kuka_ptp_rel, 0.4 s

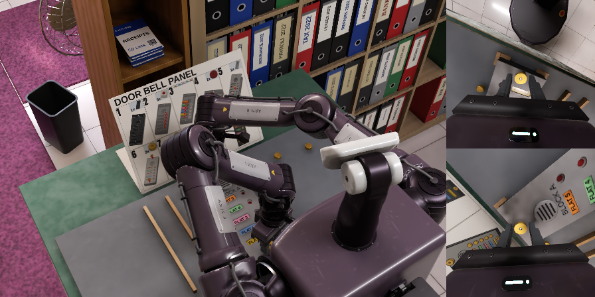R joints 92 -5 -128 40 -65 30 85, 624 -52 60, 0 0 -100, -83 55 0, 35. L joints 116 -9 -128 111 -43 11 -137, 326 -42 65, 0 0 -100, -30 96 0, 35. Torso joints 811. Base. Camera -305 503 1441, 54 -34 -77, -54 -84 0

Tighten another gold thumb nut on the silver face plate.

R: PTP_REL {A1 -0.09, A2 -0.35, A3 -0.99, A4 -0.33, A5 0.63, A6 0.83, A7 -49.87}
L: PTP_REL {A1 0.79, A2 4.98, A3 -0.61, A4 0.56, A5 -1.03, A6 0.78, A7 4.90}
L: GRIP(32.4)
SET_torso({t1 1.3})
